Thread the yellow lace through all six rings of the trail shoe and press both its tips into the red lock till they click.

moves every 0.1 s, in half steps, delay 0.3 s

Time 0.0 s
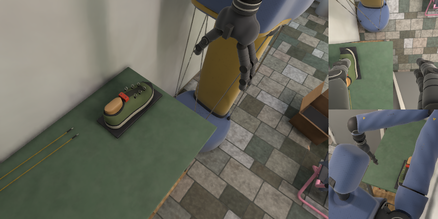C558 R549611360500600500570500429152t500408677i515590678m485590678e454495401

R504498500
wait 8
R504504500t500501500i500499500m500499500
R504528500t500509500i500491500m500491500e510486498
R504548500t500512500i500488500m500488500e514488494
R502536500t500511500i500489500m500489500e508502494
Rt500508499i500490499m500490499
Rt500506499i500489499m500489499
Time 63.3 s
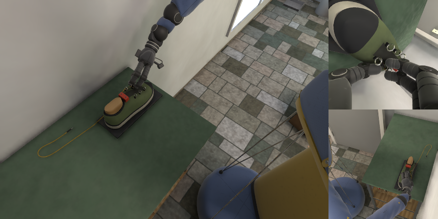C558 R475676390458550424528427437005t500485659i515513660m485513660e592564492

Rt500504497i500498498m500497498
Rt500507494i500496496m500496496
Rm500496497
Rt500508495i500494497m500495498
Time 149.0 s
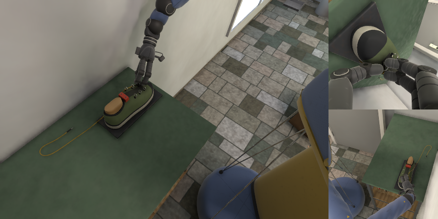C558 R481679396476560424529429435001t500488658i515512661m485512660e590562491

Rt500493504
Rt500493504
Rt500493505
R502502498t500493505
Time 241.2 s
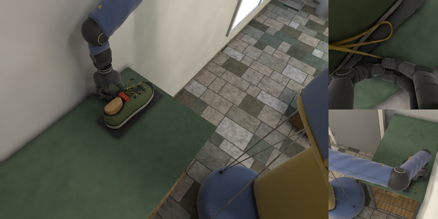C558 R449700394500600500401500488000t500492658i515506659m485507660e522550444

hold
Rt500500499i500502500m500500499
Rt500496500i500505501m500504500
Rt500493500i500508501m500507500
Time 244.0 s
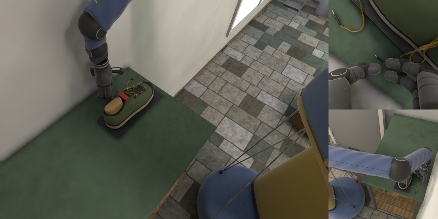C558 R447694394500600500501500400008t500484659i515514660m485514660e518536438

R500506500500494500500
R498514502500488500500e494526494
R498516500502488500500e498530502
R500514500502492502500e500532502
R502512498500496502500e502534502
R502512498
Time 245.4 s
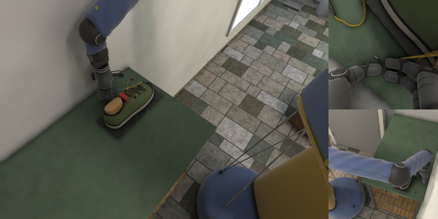C558 R446700394500600500510500400007t500484658i515514659m485514660e519546440

R504504502t500503501i500496501m500496501
Rt500503501i500496501m500496501
Rt500503501i500496501m500496501
Rt500504501i500496501m500496501
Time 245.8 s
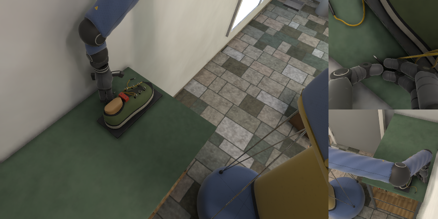C558 R446700394500600500510500400000t500489658i515510659m485509659e519546440

Ri500501500m500497500
Rt500504500i500501500
Rt500502498i500496498m500497498
Rt500502498
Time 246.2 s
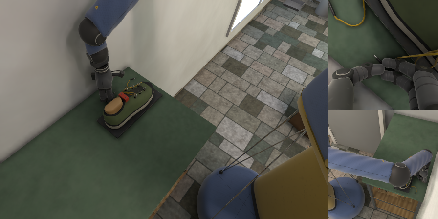C558 R446700394500600500510500400000t500491659i515507660m485505660e519546440

hold
Ri500496499m500497499
hold
hold
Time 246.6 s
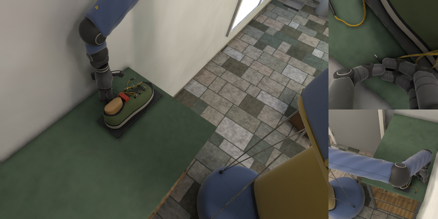C558 R446700394500600500510500400000t500492658i515507660m485504660e519546440

R504498502e500512502
R504492502e502516508
R502486500e506512508
R504480498e506514510
R500472496
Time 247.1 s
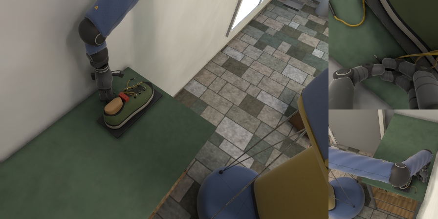C558 R446700394500600500510500400000t500492658i515506660m485504660e520547441

R504476498
hold
R500494498
hold
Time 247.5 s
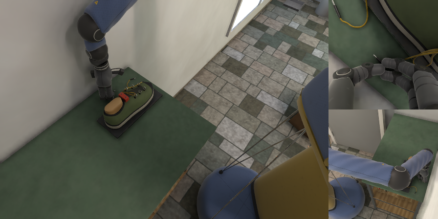C558 R446696395500600500510500400000t500492658i515506660m485504660e522547444

R502496498
hold
hold
hold
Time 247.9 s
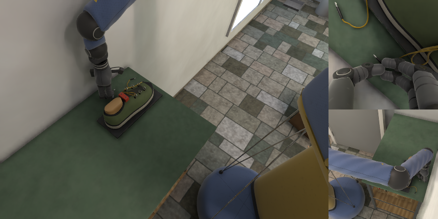C558 R446695395500600500510500400000t500492658i515506660m485504660e522547444

hold
R502478498500508500500
R504456496500518500500
R506440494500524500500
R510436490500526500500
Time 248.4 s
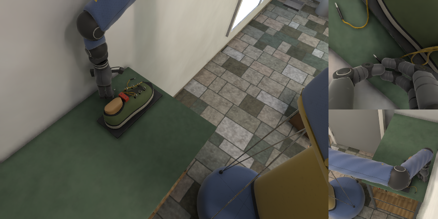C558 R446695395500600500510500400000t500492658i515506660m485504660e522547444

R520436487500522498500e510474510
R527436483500518498500e512470512
R533436475500516502500e519472521
R541440473498514504500
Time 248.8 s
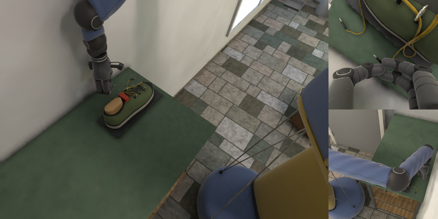C558 R447684394499600500493500400000t500492658i515506660m485504660e525542448

R549452470496512504500
R549460468492508508500
R549476468487502518500
R545488471483496525500
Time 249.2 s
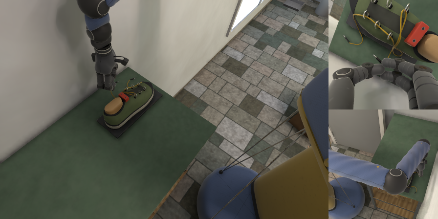C558 R454671389497600499481499402000t500492658i515506660m485504660e530535453

R543494477479496527500e584528575
R537496483477496529500e596532577
R530498489475496529500e600540573
R526502493475496529500e602548569
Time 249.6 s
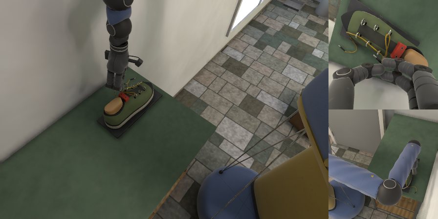C558 R464665382485598491479488403000t500492658i515506660m485504660e542536464

R522498497475498529500
R524502499475498529500
R524504501475498531500
R524506503475498531500
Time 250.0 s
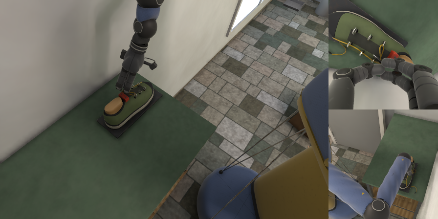C558 R470665379465590475486469406000t500492658i515506660m485504660e561543479

R524506505475498531500
R524506505477498529500
R516504505485498520500
hold
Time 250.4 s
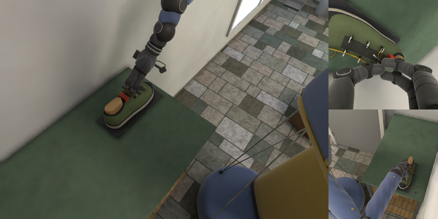C558 R474666379448576460495451413000t500492658i515505660m485504660e582552489

hold
R500498498498500502500
hold
hold
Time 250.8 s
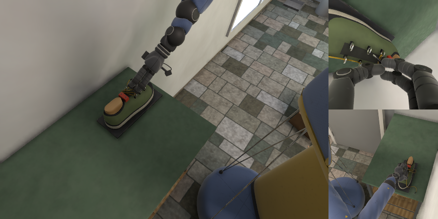C558 R477667379439564452504442418000t500492658i515505660m485504660e592557492

R508504500504506502500
R512508500506510504500
R512508502504506504500
R510508502504502502500
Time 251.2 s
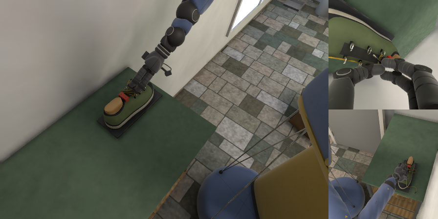C558 R477667379439563452504442419000t500492658i515505660m485504660e592557492

R508508500516500501500
R506506494526498499500e470490491
R504502494518498499500
hold
